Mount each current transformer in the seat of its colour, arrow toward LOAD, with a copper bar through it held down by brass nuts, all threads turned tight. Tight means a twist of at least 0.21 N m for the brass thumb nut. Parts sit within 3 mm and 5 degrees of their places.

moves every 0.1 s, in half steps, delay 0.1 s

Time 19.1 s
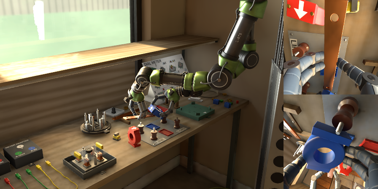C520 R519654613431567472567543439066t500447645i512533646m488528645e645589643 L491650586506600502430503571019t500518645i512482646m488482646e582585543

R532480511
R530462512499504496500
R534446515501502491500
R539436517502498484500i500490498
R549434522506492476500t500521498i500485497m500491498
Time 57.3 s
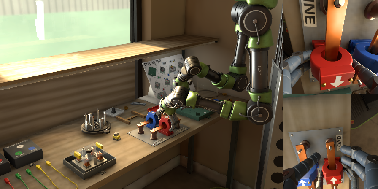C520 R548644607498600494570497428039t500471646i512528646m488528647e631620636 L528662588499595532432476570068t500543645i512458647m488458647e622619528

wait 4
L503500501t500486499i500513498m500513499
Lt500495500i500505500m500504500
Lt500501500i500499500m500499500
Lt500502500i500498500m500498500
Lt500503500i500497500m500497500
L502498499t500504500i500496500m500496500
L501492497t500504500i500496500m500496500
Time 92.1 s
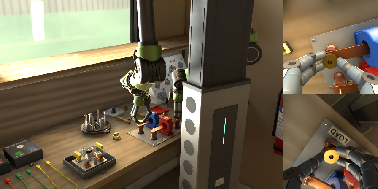C520 R544658604498600494485494401018t500481645i512517645m488516646e623568580 L495658589494600499595506530018t500518645i512482646m488483646e505569507

R504500500499644498500 L501502497497646499500
R504500499499644498500 L501502497497646499500
R506500498499644498500 L501500497497646499500
R506500498499644498500 L501500497497646499500
R505500496499644498500 L499500498497648499500
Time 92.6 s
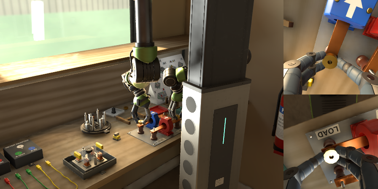C520 R545658604494600498410494457018t500481645i512517645m488516646e612570580 L495658589495600504579506439018t500518645i512482646m488483646e501571517

R503500497499644498500 L499500498498648501500t500483493i500514495
R503500497499644498500 L499502498498646501500
R502500495497644499500 L499502498498646501500
R500500496497644499500 L500500500498646501500
R500500496497644499500 L500500500498646501500
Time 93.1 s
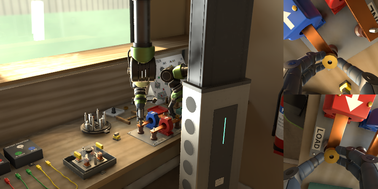C520 R545658604495600503414494550018t500481644i512517645m488517646e607571579 L495658589501600506493506400018t500518645i512482646m488483646e498572522

R499500496500644500500 L500500500499646503500
R499500496500646500500 L498500501499648503500
R499500496500646500500 L498500501501648502500
R497500499498646501500 L501500502501648502500
R497500499498644501500 L501500502501646502500
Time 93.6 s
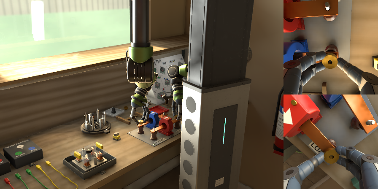C520 R545658603500600506493494600018t500481644i512517645m488517646e610570574 L494658589506600503414506450018t500519645i512482646m488484646e496571517

R497500499500644500500 L501500502501646502500
R498498501500644500500 L501500502501648502500
R498498501501644502500 L501500502501648502500
R499500503501644502500 L503500501501648502500
R499500503501638502500 L503500501503640501500
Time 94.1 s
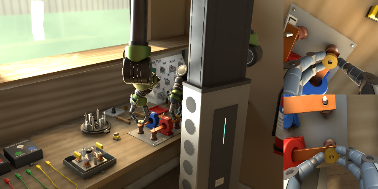C520 R544658603505600503579494561018t500481645i512517645m488517646e618567567 L495658589506600497410507543018t500518645i512482646m488484646e493569506

R499500503501624502500 L503500501503626501500
R501500502501610502500 L503500501503612501500
R501498502501592504500 L503500501503592501500
R499498503501562504500 L501500502504562500500
L501500502504534500500
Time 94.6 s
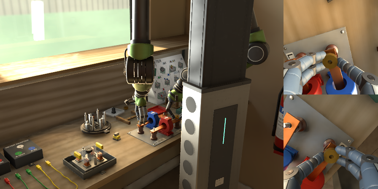C520 R544658604506600499599494488018t500481645i512517645m488516646e627565566 L495658589502600494467507594018t500518645i512482646m488484646e496566498

hold
hold
hold
hold
R500500500t500510497i500493498m500491497 Lt500489496i500510497m500509497
R500500500500494500500t500502499i500498499m500498499 L500500500500496500500t500497499i500502499m500502499
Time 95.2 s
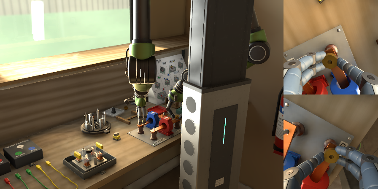C520 R544658604505600499598495479018t500481645i512517645m488517646e629564568 L495658589501600495476505597018t500518645i512482646m488483646e497566497

R500500500499476498500t500499500i500501500m500501500 L500500500500476500500t500501500i500499500m500499500
R502500499499452498500t500498500i500502500m500502500 L500502500500452500500t500502500i500498500m500498500
R502500499499422498500t500497500i500503500m500503500 L499502498499422498500t500503500i500497500m500497500
R501500497500400500500t500496500i500504500m500504500 L497500499500400500500t500505500i500495500m500495500
R499500496499382503500i500503500 L496498500500382500500t500506500i500495500m500494500
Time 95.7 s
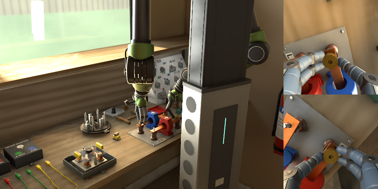C520 R544658604506600500600494499025t500478645i512520646m488519646e627565566 L495659589503600495458506590024t500521645i512479647m488481646e496566498

R498500494499366503500 L496498501501366502500t500505500
R499498496499356503500 L498498501501356502500t500502500
R499498498499350503500t500499500i500501500m500502500 L498498501501350502500
R502498499499348503500i500502500m500503500 L499498498499348503500
R502500499498346501500i500502501 L500500496498346501500
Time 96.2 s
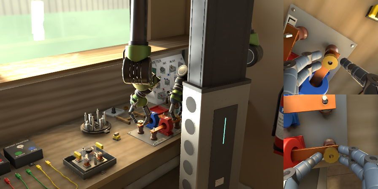C520 R544659603504600505565494576030t500475645i512523646m488523646e617568567 L495659589506600499403506525036t500527645i512474647m488475646e493569507

R504498499497346499500i500502501 L500498496498346501500
R504498499499346498500t500499501m500501501 L502498495498346501500
R504498499499348498500 L503498497498346501500
R504498499499348498500 L503498497497348499500
R503500501499348498500 L503500497497348499500
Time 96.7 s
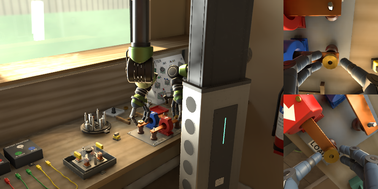C520 R545659603497600506468494594035t500474646i512525647m488526647e609570575 L495658589504600505429507430036t500527645i512474647m488475646e496571518

R503498501499348498500 L503498497497348499500
R503498501499348498500 L503500497497348499500
R502498499501348497500 L504498499497348499500
R502500499501348497500 L504498499497348499500
R503500501501346497500 L504498499499348498500
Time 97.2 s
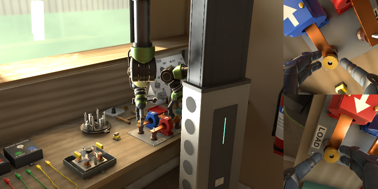C520 R545658604494600501403494521035t500473646i512525647m488526647e607571579 L495659589499600506524506403036t500527645i512474647m488475646e499572522

R503498501501346497500 L504498499500346500500
R501498502502346499500 L504498500500346500500
R499498503502348499500 L504498500499346498500
R500498500502348499500 L503498501499348498500
R498498501502348499500 L501498502501348497500
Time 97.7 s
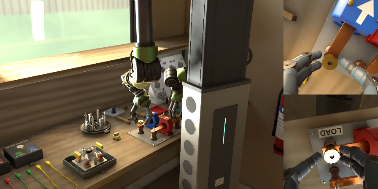C520 R545659604496600496432494427035t500473646i512525647m488526647e614570580 L496659589494600502595506470036t500527645i512474647m488475646e502571515

R500498500502348499500 L500500500502348499500
R499500498500348500500 L500500500502348499500
R499500498501350502500 L500498500502350499500
R499500498501360502500 L498498501502360499500
R497498499501378504500 L498498501502378499500
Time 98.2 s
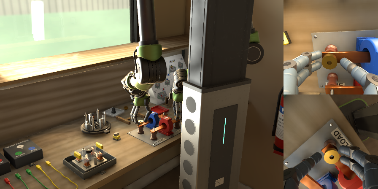C520 R545659604503600494527493404035t500473646i512525647m488526647e626567579 L495659589496600495575506566036t500527645i512474647m488475646e505568504

R497498499501394504500 L499498503503394501500
R496498501501408504500 L501498502504410500500
R496498501501436504500 L501498504504436500500
R497498503
L501500502
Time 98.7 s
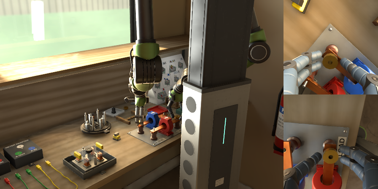C520 R544659604505600496584494445035t500473646i512525647m488526647e630564572 L495658589499600494513506599036t500527645i512474647m488475646e501566497

hold
R500500500500498500500 L500500500500498500500
hold
hold
hold
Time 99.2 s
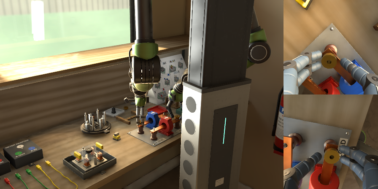C520 R544658604505600497587495451035t500473646i512525647m488526647e630564571 L495658590500600495506505600036t500527645i512474647m488475646e501566497

Rt500505500i500496500m500495500 Lt500496500i500504500m500503501
R500498500500502500500t500506500i500495500m500494500 L499500498500502500500t500495500i500505500m500504501
Rt500506500i500495500m500494500 Lt500495500i500505500m500504500
Rt500506500i500495500m500494500 L502500499t500495500i500505500m500506500
R502500499500502500500t500506500i500495500m500494500 L502500499500502500500t500495500i500505500m500506500
R502500499500506500500t500502499i500499500m500498499 L502500499500506500500t500495500i500505500m500502500
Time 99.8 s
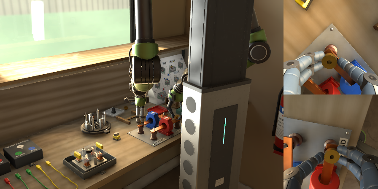C520 R544658604504600497587495450023t500480646i512520647m488520647e630564571 L495658590500600495507505600024t500521645i512480647m488480647e501566497

R502502499500526500500t500513495i500491497m500490496 L502500499500526500500t500495498i500505498m500505498
R502502499500550500500t500524488i500483493m500482492 L502500499500548500500t500484493i500513495m500514495
R502500499500576500500t500531483i500477490m500476489 L502500499500576500500t500474487i500521491m500521491
R503500501500596500500m500477490 L502500499500596500500t500471485i500523490m500523490
R504498500502614499500 L504498499500614500500i500523490
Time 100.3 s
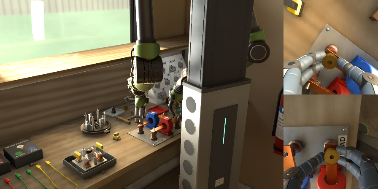C520 R544659604504600495570494429019t500482645i512518646m488518646e630565574 L495659590498600494533506594020t500519645i512482646m488482646e502566498

R504498500502632499500t500529485 L504498499502632499500
R504498500502644499500 L503498497501644497500
R506498500502650499500 L503498497501650497500
R506498498502652499500 L503498497501652497500
R506498498501654497500 L501498497499652498500
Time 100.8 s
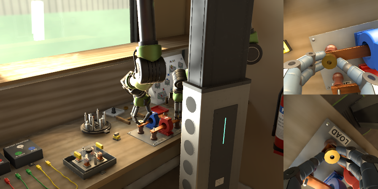C520 R545659604498600494489493401019t500482645i512518646m488518646e623568580 L496659589494600499594506533019t500518644i512482646m488482646e505569506

R506498498501654497500 L500498496499654498500
R503498497500654496500 L499498496497654499500
R503498497499652496500 L499498496497654499500
R502498495499652498500 L499498498498654501500
R502498495499652498500 L499498498498654501500
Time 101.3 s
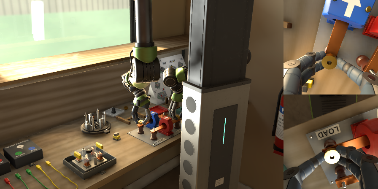C520 R545659604494600498409494459019t500482645i512518646m488518646e611570580 L495659589496600505577506437019t500518644i512482646m488482646e501571517

R500498496499652498500 L497498499498652501500
R500498496499652498500 L497498499497652503500
R499498496499652498500 L497498499499654503500
R499498496499652498500 L498498501499654503500
R499498496498652501500 L498498501499654503500
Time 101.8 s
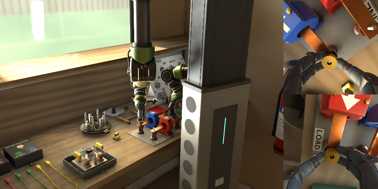C520 R545659603495600503418494557019t500482645i512518646m488518646e607571579 L495659588502600506486506401019t500518644i512483646m488482646e498572522

R497498497498652501500 L497498503499654503500
R497498499498652501500 L497498503500654504500
R497498499500652500500 L499498503501654504500
R498498501500654500500 L500498504501656504500
R498498501500654500500 L500498504501656502500
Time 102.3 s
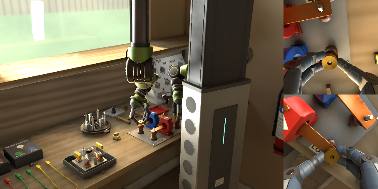C520 R544659603500600506505494600019t500482645i512518646m488518646e610570573 L494659589506600502408506460019t500518644i512483646m488482646e496571516

R498498501498654501500 L501498504501656502500
R499498503501652502500 L502498506503654501500
R499498503501652502500 L504498505503654503500
R501498504501644502500 L505498502505646502500
R501498504501628502500 L505498502504630500500
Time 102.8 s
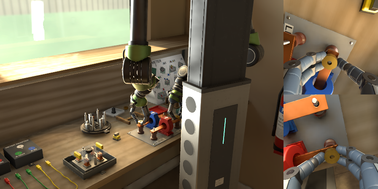C520 R544659603506600502588494546019t500482645i512518646m488517646e620567566 L494659589505600495419507558019t500518644i512483646m488482646e493568505

R503498503503612501500 L504498500504614500500
R501498502503592503500 L505498502504594500500
R501498502503562503500 L503496501505564502500
hold
Rt500528486i500477490
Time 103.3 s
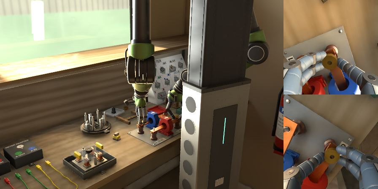C520 R544659604506600498598494482019t500482645i512518646m488517646e628565567 L495659589502600494473506596019t500518644i512483646m488482646e497566498

L503498501
hold
hold
Rt500519492i500484494m500485495 Lt500481492i500514495m500516494
R502498499500496500500t500505499i500496499m500496499 L503498501500496500500t500495499i500504499m500504499
R502498499500476500500t500499500i500501500m500501500 L502498499500476500500t500501500i500499500m500499500
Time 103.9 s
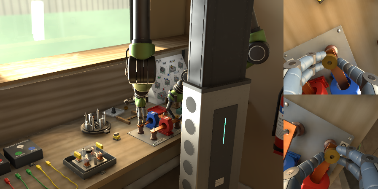C520 R544659604505600499598495479019t500482645i512519646m488518646e628564568 L495659589501600495476505597019t500519644i512483646m488482646e497566497

R504500499500452500500t500498500i500502500m500502500 L500498500500450500500t500502500i500498500m500498500
R504500499500422500500t500497500i500503500m500503500 L499498498500422500500t500503500i500497500m500497500
R501500497500400500500t500496500i500505500m500506500 L498498501500400500500t500504500i500494500m500495500
R499498496499382503500t500495500 L496498501503382501500t500505500m500495500
R497498497499366503500 L496498501503366501500t500504500i500496500
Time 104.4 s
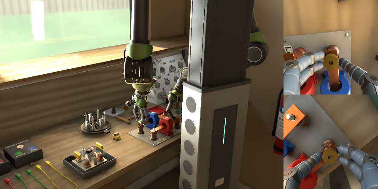C520 R545659604507600501598493520030t500476646i512523647m488522647e625565565 L495659589504600495439507579030t500524645i512478646m488477647e495566499

R499498496499356503500m500502500 L497498499503356501500t500502500
R499498498499348503500 L498498501501350502500i500499500
R501498497498346501500 L499498498499348503500
R501498497498346501500 L499498498498346501500
R504498499497346499500 L500498496498346501500
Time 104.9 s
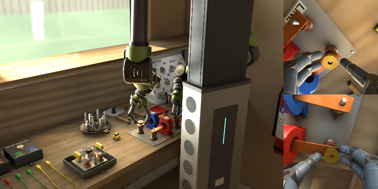C520 R544659603502600506538494592035t500473646i512525647m488525647e615568568 L494659589506600501400506494035t500527645i512475647m488475647e494569509

R504498499499348498500 L503498497498346501500
R504498500499348498500 L502498495498348501500
R504498500499348498500 L503498497497348499500
R504498500499348498500 L503498497497348499500
R502498499499348498500 L503498497497348499500
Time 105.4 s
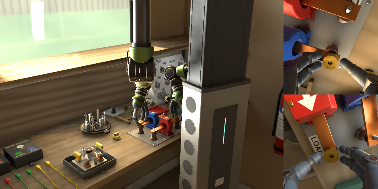C520 R545659604496600505441494580035t500473646i512525647m488525647e608571576 L495659589503600506454507411035t500527645i512475647m488475647e497571520

R502498499499348498500 L503498497497348499500
R502498499501348497500 L504498499497348499500
R501498502501348497500 L504498499497348499500
R501498502501348497500 L504498499499348498500
R501498502501348497500 L504498499499346498500
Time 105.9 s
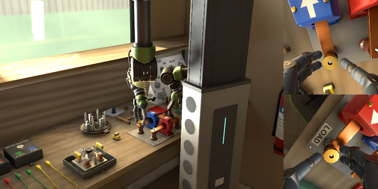C520 R545659604494600499401494491035t500473646i512525647m488525647e608571580 L495659589497600505552506415035t500527645i512475647m488475647e499572522

R503500501502346499500 L504498500500346500500
R501498502502346499500 L503498501499346498500
R500498500502346499500 L503498501499348498500
R498498501502348499500 L501498502499348498500
R500498500500348500500 L500498500500348500500
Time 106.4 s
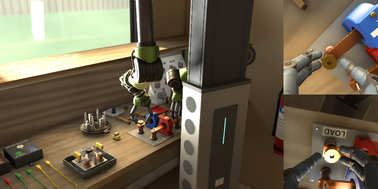C520 R545659604498600495457494410035t500473646i512525647m488525647e616569581 L495659589494600500600506501035t500527645i512475647m488475647e503570513

R499498498501348502500 L500498500502348499500
R499498498501350502500 L500498500502350499500
R499500498501360502500 L500498500502360499500
R497498499501378502500 L498498501503378501500
R497498499501394504500 L498498501503394501500
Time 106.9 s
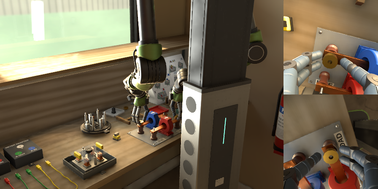C520 R545659604504600494553493415035t500473646i512525647m488525647e628566578 L495659589497600494553507584035t500527645i512475647m488475647e505567502

R496498501501410504500 L499498503504410500500
R496498501501436504500 L501498504504436500500
R497498503
L503500501502484499500
R500500500501494502500
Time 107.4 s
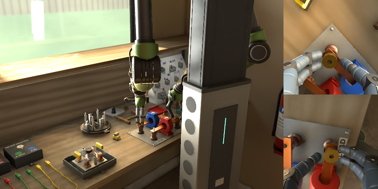C520 R544658604505600497586494450035t500473646i512525647m488525647e630564572 L495658590500600495507505600035t500527645i512475647m488475647e501566497

hold
hold
hold
R500500500500502500500t500505500i500496500m500496500 Lt500496500i500504500m500504500
Ri500495500m500495500 L500500500500502500500i500505500m500505500
Rt500505500i500495500m500495500 Lt500496500m500505500
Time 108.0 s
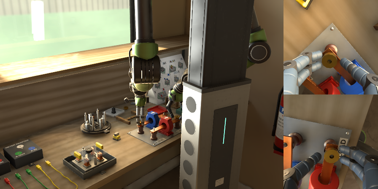C520 R544658604504600497587495451034t500474646i512525647m488525647e630564571 L495658590500600495506505600034t500526645i512476647m488475647e501566497

R500500500500502500500t500505500i500495500m500495500 Lt500496500i500505500m500505500
Rt500505500i500495500m500495500 L500498500500502500500t500496500i500500499m500505500
R500500500500506500500t500505500i500495500m500499500 L500500500500506500500t500496500i500499500m500505500
R502500499500526500500t500505498i500496498m500495498 L500500500500526500500t500496500i500499500m500501500
R502500499499550498500t500516493i500488495m500486495 L500500500500550500500t500497499i500503499m500504499
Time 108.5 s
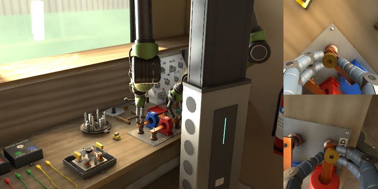C520 R544658604504600497586495450022t500480646i512518647m488520647e630564571 L495658590500600495507505600023t500520645i512478646m488482647e501566497

R503500501499576498500t500522489i500484493m500481493 L502500499500576500500t500488495i500511497m500511496
R501498502502596499500t500523489i500484494 L502500499500596500500t500478489i500519493m500519492
R503498501502614499500t500526487i500481492m500480492 L504500499502614499500t500472485i500522491m500523489
R503498501503632501500t500528485i500479491m500478491 L504498499502630499500i500520492m500522490
R504498500503644501500 L504498499502644499500i500520492m500523490
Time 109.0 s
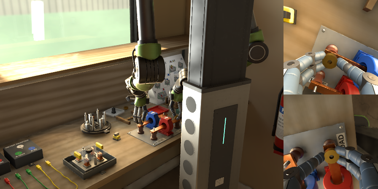C520 R544659604503600494553493416018t500482645i512516646m488517646e628566577 L495659589497600494553506585018t500518644i512482646m488484646e504567500

R504498500502650499500 L503498497501650497500
R504498500501652497500 L501498497501654497500t500474487
R504498499501652497500 L501498497499654496500
R504496499501652497500 L501498497499654498500
R503496497501652497500 L499498498497654499500
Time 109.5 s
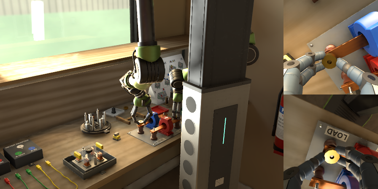C520 R545659604496600494459493409017t500482644i512517646m488518646e618569580 L496659589494600501600506503018t500517644i512481646m488484646e503570511

R503498497500654496500 L499498498497654499500
R503498497499652496500 L499496498497654499500
R503498497499652498500 L499498498498652501500
R500498496499652498500 L499498498498652501500
R500498496499652498500 L500498500498652501500
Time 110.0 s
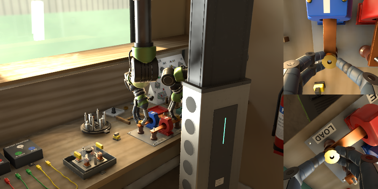C520 R545659604494600499401494488017t500482644i512517646m488518646e608571580 L495659588497600506554506416018t500517644i512482646m488484646e499571520

R500498496499652498500 L498498501498654501500
R499498496499652498500 L498498501499654503500
R499498498499652498500 L499496503499654503500
R499498498498654501500 L501496502499654503500
R499498498498654501500 L501498502499656503500
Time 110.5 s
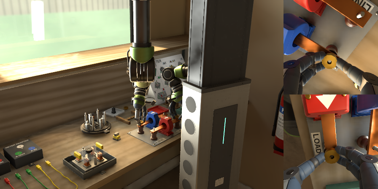C520 R545659603497600505438494579017t500482644i512517646m488518646e607571577 L494659588503600506457507410018t500517644i512482646m488484646e497571520

R497498499498654501500 L501498502499656503500
R497498499498652501500 L501498502501656504500
R498498501500652500500 L501498502501654504500
R498498501500652500500 L503496503503654503500
R499498503501654502500 L503498503501654504500
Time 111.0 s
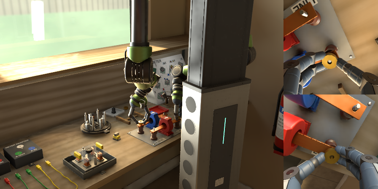C520 R544659603502600505535494593017t500482644i512517646m488518646e614569570 L494659589507600500401507490017t500517644i512482646m488484646e494570512

R501498502501654502500 L503498503503656501500
R501498502501646502500 L504498500503648501500
R501498502501628502500 L504498500503630501500
R503498501501612504500 L504498499505614502500
R503496501501592504500 L503496501505594502500
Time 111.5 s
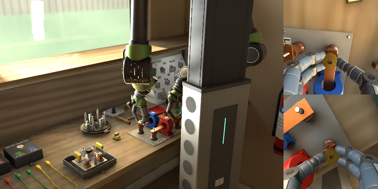C520 R544659604507600500598493520017t500482644i512517646m488518646e624566566 L495659590505600494438507578018t500518644i512482646m488484646e494567501

R503496501501562504500 L502496499504564500500
hold
Rt500527487m500477490 L500496500503514501500
hold
Lt500477489i500518493m500520491
